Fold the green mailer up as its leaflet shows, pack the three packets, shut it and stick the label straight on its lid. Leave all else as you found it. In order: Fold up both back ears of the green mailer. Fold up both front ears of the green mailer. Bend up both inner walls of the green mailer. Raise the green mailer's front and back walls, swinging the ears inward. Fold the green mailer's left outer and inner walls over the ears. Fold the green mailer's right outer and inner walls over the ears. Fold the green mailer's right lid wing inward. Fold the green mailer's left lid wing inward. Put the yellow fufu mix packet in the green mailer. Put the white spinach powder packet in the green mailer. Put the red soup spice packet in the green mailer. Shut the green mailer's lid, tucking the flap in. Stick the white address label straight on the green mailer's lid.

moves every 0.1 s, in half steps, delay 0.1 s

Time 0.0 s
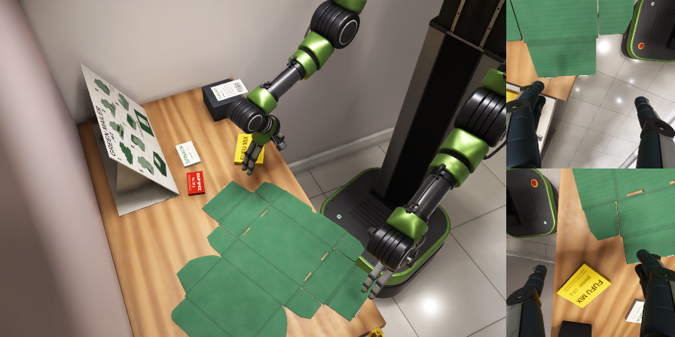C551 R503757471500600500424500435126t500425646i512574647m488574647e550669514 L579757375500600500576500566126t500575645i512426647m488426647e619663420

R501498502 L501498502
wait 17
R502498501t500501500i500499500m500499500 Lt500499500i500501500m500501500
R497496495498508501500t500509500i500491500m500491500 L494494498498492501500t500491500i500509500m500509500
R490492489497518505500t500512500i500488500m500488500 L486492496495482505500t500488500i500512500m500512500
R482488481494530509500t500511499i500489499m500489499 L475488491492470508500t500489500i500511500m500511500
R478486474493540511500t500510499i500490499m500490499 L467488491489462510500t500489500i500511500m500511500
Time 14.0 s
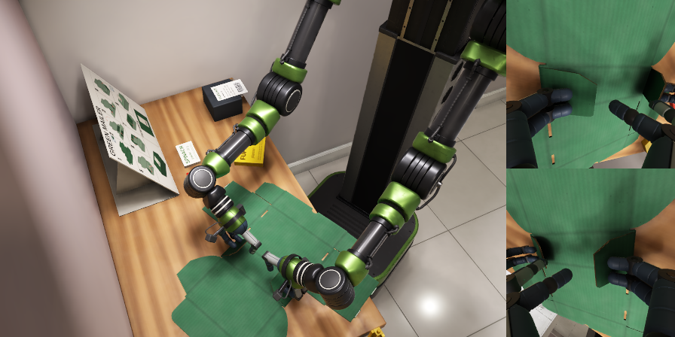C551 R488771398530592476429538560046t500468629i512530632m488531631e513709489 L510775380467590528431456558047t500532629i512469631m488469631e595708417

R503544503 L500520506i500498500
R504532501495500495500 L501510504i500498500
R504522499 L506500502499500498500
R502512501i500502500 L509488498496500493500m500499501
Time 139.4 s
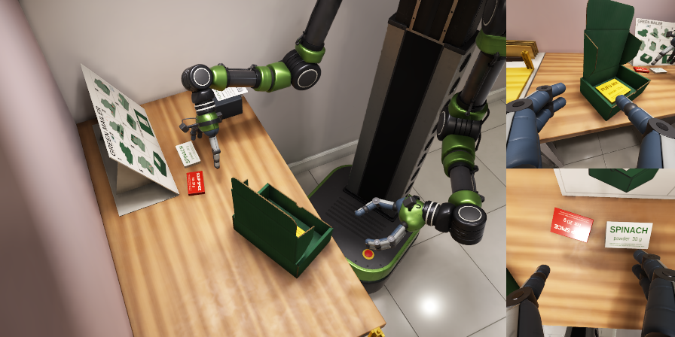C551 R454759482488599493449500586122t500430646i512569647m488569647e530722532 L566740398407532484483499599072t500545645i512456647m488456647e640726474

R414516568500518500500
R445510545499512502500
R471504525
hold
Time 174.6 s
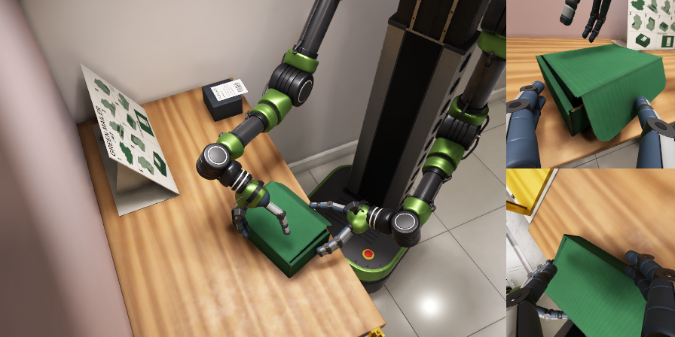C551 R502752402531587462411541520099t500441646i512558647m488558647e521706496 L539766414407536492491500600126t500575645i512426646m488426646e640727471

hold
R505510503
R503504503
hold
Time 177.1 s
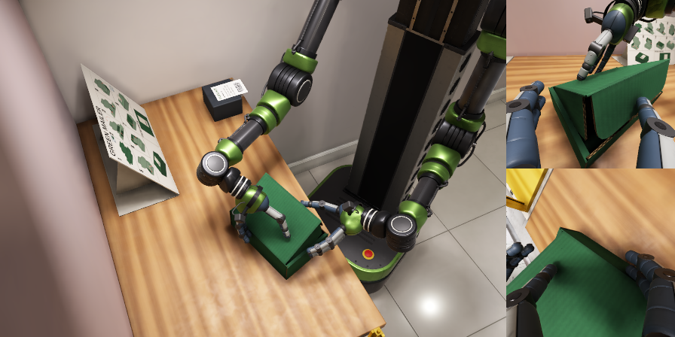C551 R502758403533586462411542518101t500441646i512558647m488559646e520706496 L531753406404528493493500600126t500577645i512426646m488426646e635726463

Lt500495502
hold
R503502503m500496501 L497502497500500500500
R503504503 L491506494501502498500t500495502
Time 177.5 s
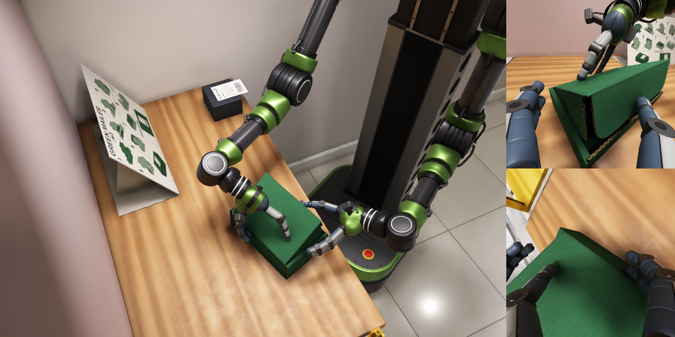C551 R502758403533586462411542518101t500440646i512558647m488559646e520706496 L531753406404528493493500600126t500576645i512426646m488426646e635726463

R503508503t500501500 L491516494502504494500t500494502
R503514503m500496501 L495524497500502492500
R503518503m500496501 L501530502501500490500
R503520503t500502500 L505532505501498490500t500495502
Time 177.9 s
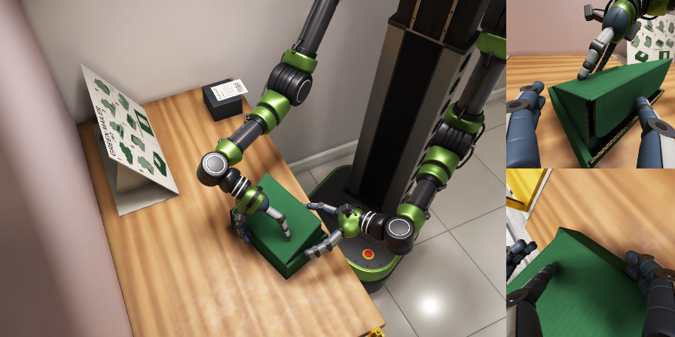C551 R502759403533586462411542518101t500440645i512558647m488558646e520706496 L530755405405530495495500600126t500575645i512426646m488426646e633726461

R503518503 L507526506500498492500
Lt500496502
Rt500503500
hold
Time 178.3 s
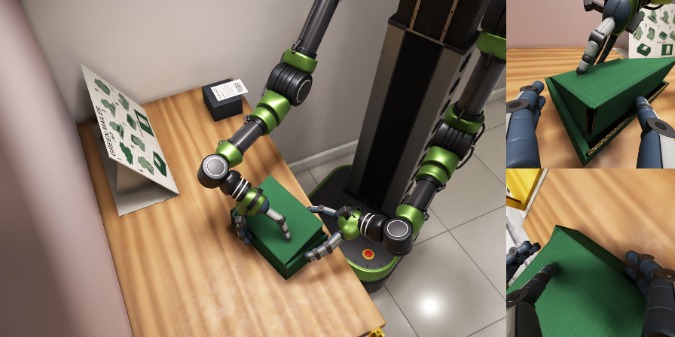C551 R503761403533586462411542517101t500439645i512558647m488558647e520706496 L531759406406534495495500600126t500574646i512426646m488426646e633726461

Lt500497502
Rt500503501 L499500502
hold
R503508503t500504501 L499502502t500497501
R503512503 L501504504
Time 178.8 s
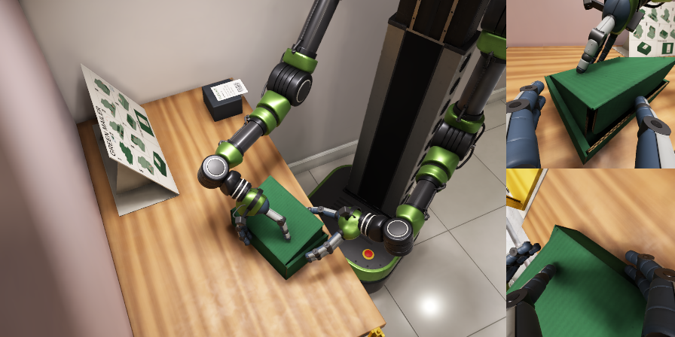C551 R503761403533586462411542517101t500440645i512558647m488558647e520706495 L531759406406535495495500600126t500574647i512426646m488426646e633726461

R503518503t500504501 L506506508t500498500
R503524503 L513504514
R503526503 L518496517t500499500
R503526503 L524490519
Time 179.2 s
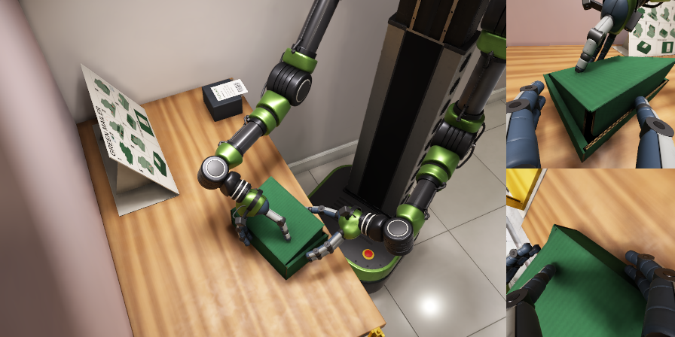C551 R503762403534586462411542517101t500439645i512558647m488558647e520705495 L532760406406535495495500600126t500574646i512426646m488426646e634726462

R501522502t500506502m500498501 L529476514
R499518502 L538458504t500501500
L533454499
Rm500499500 L523466498t500502499
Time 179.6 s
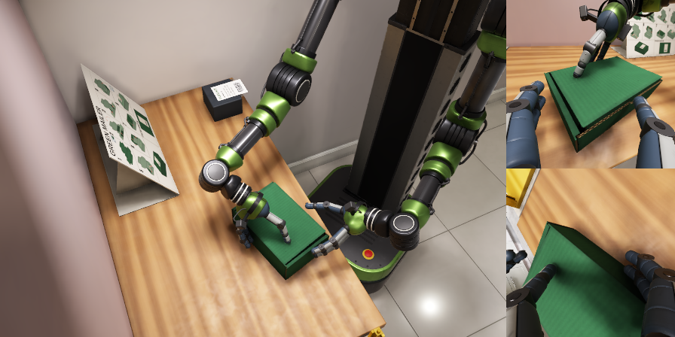C551 R503766403534586462411542517100t500441646i512558647m488557647e520705495 L536757409406535494494500600126t500573646i512426646m488426646e637726466

Rt500503500i500499500
Rt500505500i500496500m500498500
Rt500508501i500494501m500495501
Ri500494501
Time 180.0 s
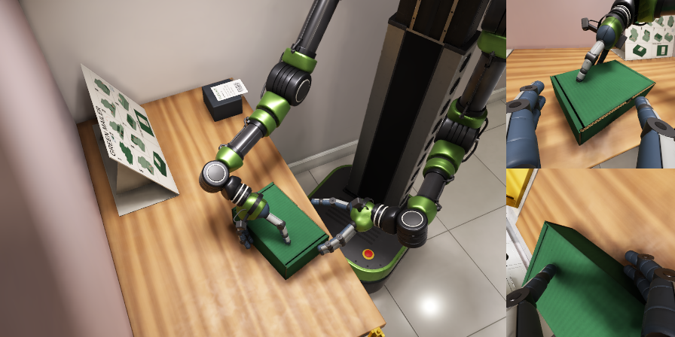C551 R503766403534586462411542517099t500441646i512557647m488556647e519705494 L539753408406535494494500600126t500575645i512426646m488426646e637726467

R501502502t500506501i500497500m500496500
R500498500t500503500i500500499m500498500
R498492499t500502500
R493484494t500501500i500502500m500499500
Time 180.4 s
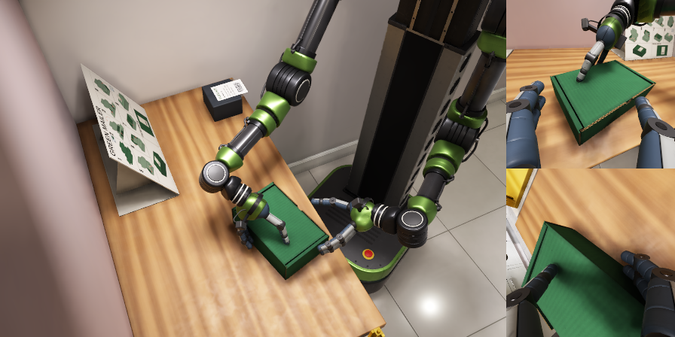C551 R503766403533586462411542517094t500443646i512552647m488556647e519705494 L539753408406535494494500600126t500575645i512426646m488426646e638726467

R488476491t500502500i500501500m500498500
R488476491t500499500i500504500m500502500
Rt500497500i500505500m500503500
hold
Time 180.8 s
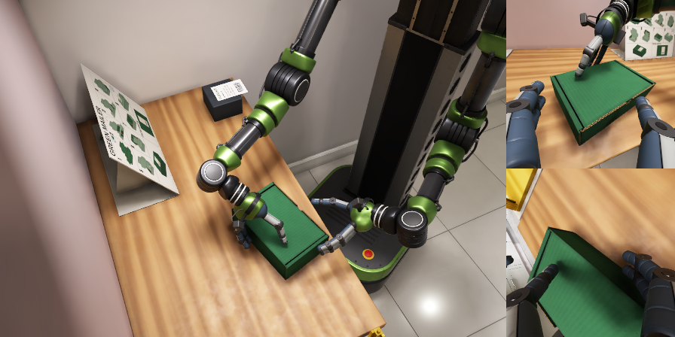C551 R501764402533586462411542518093t500444646i512554647m488555647e519704493 L539753408406535494494500600126t500575645i512426646m488426646e638726467

hold
R499496502
hold
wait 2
R500476500 L505488497506498493500t500494500i500505500m500506500
